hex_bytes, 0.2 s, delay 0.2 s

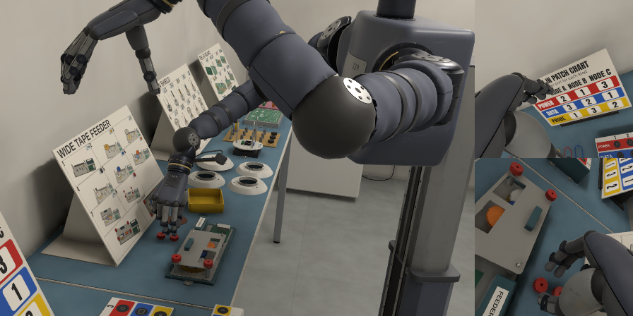R -111 660 1250, 0 100 0, -27 0 -96, 28, tips 15 25 125, 24 68 125, 6 68 126, -10 40 66, -21 39 60. L -168 196 801, 0 100 0, 99 0 10, 96, tips 15 12 123, 21 -106 124, 4 -106 125, -13 -107 122, -28 -104 102. Base. Camera 699, 3 35 94, 100 -7 0

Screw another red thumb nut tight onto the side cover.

80880087A800800800B75800800800800800800800800800800800800800800800800800800800800800000800800800800800800800800800800800800800800800800800800
